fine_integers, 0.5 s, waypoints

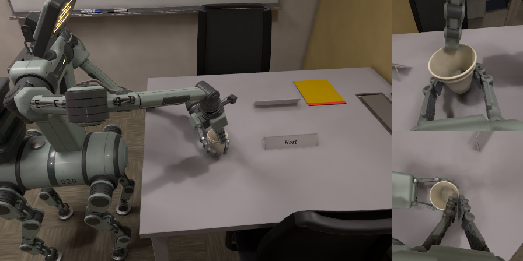R 669 -212 96, 26 23 -94, 35 -93 -13, 3. L 667 -191 28, 39 -83 -41, -90 -43 0, 55. Camera 508 -999 802, 7 76 -64, 100 -9 0
66895,-21211,9566,-28799,-4852,-4436,258,66697,-19124,2815,18880,-11957,12274,5502

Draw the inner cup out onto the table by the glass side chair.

66897,-21345,10296,-28788,-4905,-4425,0,66710,-19093,2775,18853,-11961,12245,3914
